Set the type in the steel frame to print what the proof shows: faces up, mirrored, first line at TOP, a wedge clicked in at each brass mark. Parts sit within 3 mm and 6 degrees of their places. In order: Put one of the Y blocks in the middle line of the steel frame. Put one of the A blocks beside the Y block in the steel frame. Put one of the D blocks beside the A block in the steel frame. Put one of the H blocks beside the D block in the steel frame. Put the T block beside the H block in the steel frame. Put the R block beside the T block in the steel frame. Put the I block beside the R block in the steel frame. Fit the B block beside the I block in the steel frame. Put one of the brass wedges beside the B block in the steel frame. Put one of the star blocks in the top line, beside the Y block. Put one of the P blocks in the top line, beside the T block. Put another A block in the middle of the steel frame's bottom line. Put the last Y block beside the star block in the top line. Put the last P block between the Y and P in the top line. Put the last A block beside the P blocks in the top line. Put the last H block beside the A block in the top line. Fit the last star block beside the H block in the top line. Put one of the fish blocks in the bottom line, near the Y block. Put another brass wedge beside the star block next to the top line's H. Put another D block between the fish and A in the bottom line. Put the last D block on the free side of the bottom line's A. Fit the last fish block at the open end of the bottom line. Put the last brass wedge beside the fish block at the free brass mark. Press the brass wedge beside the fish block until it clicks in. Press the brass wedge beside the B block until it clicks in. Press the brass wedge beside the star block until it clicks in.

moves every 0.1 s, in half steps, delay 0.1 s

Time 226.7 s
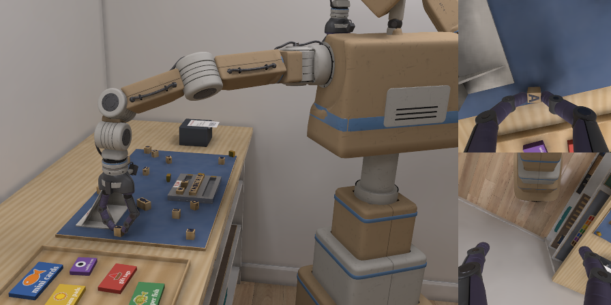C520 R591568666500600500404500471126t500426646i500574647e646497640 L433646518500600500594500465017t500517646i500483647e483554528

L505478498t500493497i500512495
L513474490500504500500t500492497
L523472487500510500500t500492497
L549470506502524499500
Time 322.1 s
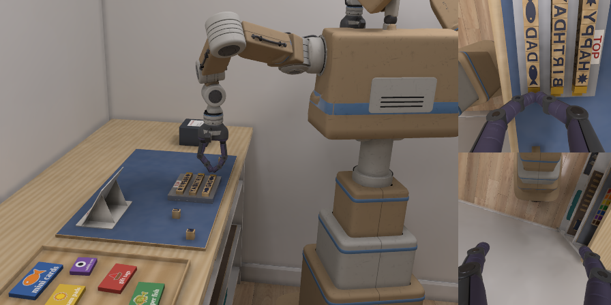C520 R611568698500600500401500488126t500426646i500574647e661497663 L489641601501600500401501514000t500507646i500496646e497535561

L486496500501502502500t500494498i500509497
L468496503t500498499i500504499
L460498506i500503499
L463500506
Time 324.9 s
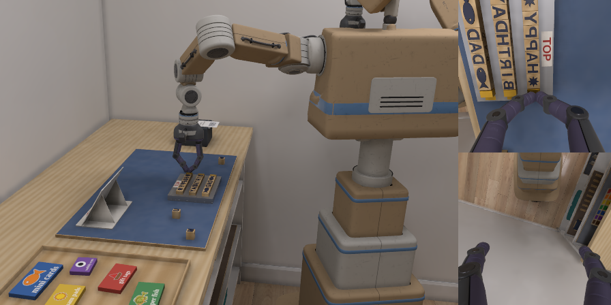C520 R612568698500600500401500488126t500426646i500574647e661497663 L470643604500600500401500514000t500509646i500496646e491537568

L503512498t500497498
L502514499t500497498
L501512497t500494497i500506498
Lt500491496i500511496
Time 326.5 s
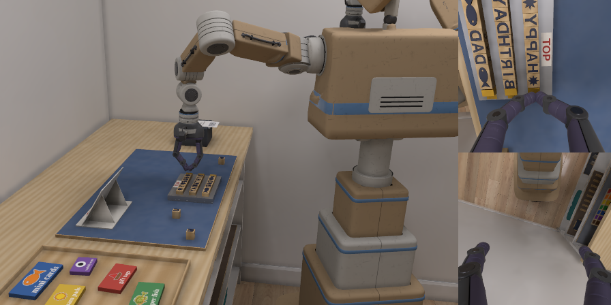C520 R611568698500600500401500488126t500426646i500574647e661497663 L470641603500600499401500514000t500509646i500496646e491532570

Le490456546
Lt500497498e490460548
Li500503498e491464550
Le490470553
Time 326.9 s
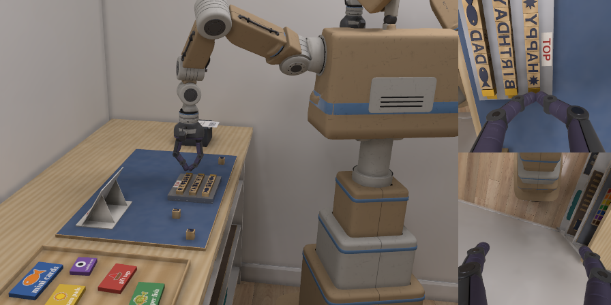C520 R611568698500600500401500488126t500426646i500574647e661497663 L470641604500600499401500514000t500509646i500496646e489523581

Le491474557
Li500503499e491478557
Lt500498499e492482559
Le493488561
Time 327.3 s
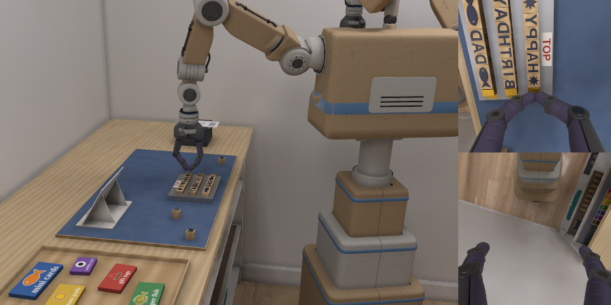C520 R611568698500600500401500488126t500426646i500574647e661497663 L470641604500600499401500514000t500509646i500495646e487517594

Li500503499e493492563
Le493496563
Le493502561
Le493508561
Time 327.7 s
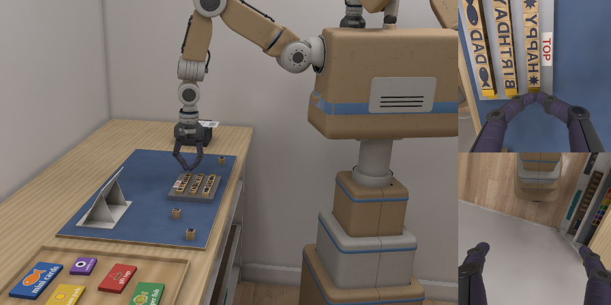C520 R611568698500600500401500488126t500426646i500574647e661497663 L470641604500600499401500514000t500509646i500495646e486516608

Le494512562
Lt500497499e495518559
Le497522558
Le497528558
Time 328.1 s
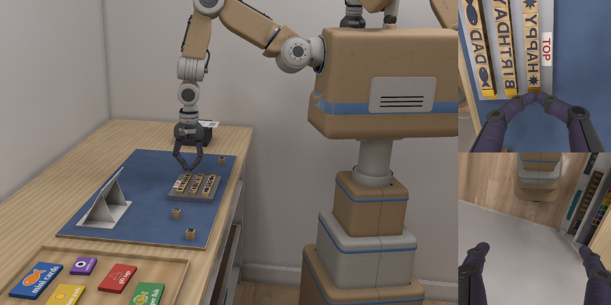C520 R611568698500600500401500488126t500426646i500574647e661497663 L470641604500600499401500514000t500509646i500495646e485519621

Le497532556
L502496496t500498499i500502499e498532550
L505486489t500506501i500493501e500518529
L508470480t500521501i500475502e505496507
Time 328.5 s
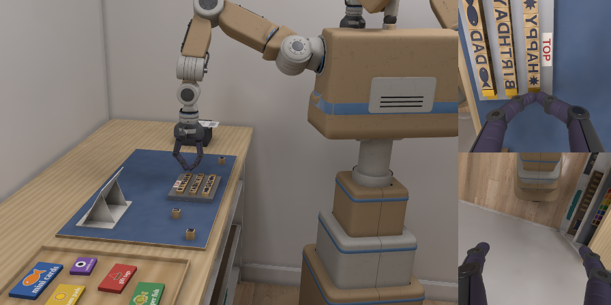C520 R611568698500600500401500488126t500426646i500574647e661497663 L470640603500600499401500514000t500510646i500495646e485524632

L515446463t500532500i500470501e511476495
L521424446502500499500i500469500e514468493
L522418441e513472494
L522420441i500490499e512474492
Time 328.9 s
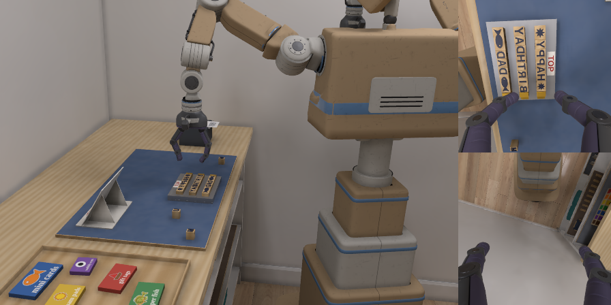C520 R612568698500600500401500488126t500426646i500574647e661497663 L475624591499600500401499514064t500541646i500461647e488518631

L517438454
L511460470
L507482485t500499500
hold
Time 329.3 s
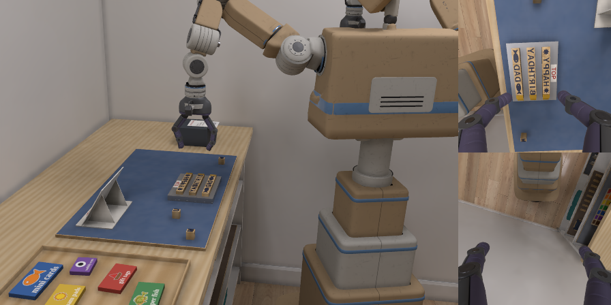C520 R611568698500600500401500488126t500426646i500574647e661497663 L476617586500600500401500514066t500542646i500459647e490514629

hold
L503496498
hold
hold
hold
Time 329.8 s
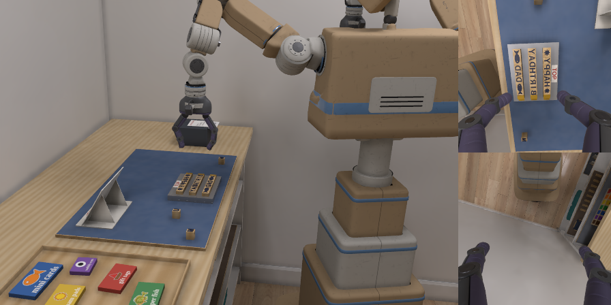C520 R611568698500600500401500488126t500426646i500574647e661497663 L476617586500600500401500514065t500541646i500459647e490514629

hold
hold
hold
hold
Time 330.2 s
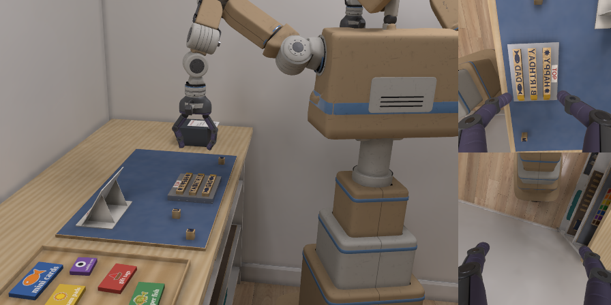C520 R611568698500600500401500488126t500426646i500574647e661497663 L476617586500600500401500514065t500541646i500459647e490514629

hold
hold
hold
hold
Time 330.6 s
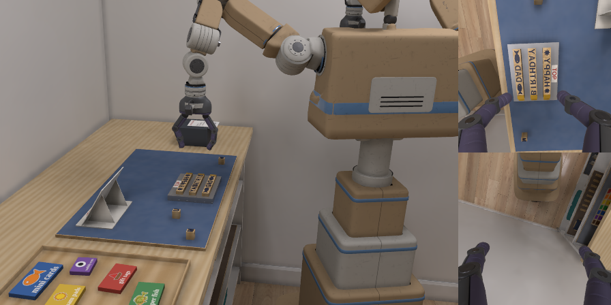C520 R611568698500600500401500488126t500426646i500574647e661497663 L476617586500600500401500514065t500541646i500459647e490514629

done
